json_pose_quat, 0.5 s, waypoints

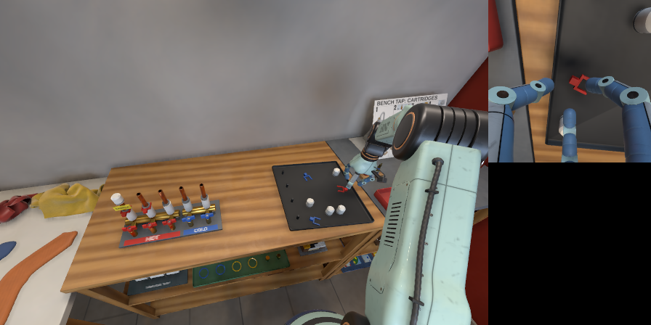R 472 -358 924, 0 1 -100, 42 91 1, 45, tips 0 -30 146, 26 15 147, -27 15 147. Base. Head -11 45. Camera 50 195 1561, 69 -13 -71, -18 -98 0
{"arm": {"position": [0.472, -0.358, 0.924], "rotation": [0.003, -0.215, -0.977, -0.003], "gripper": 0.045, "thumb": [0.000, -0.030, 0.146], "index": [0.026, 0.015, 0.147], "middle": [-0.027, 0.015, 0.147]}, "base": [0.000, 0.000, 0.000], "head": [-0.184, 0.787]}

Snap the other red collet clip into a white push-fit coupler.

{"arm": {"position": [0.479, -0.342, 0.920], "rotation": [-0.001, -0.206, -0.978, -0.017], "index": [0.027, 0.016, 0.146], "middle": [-0.026, 0.016, 0.146]}}
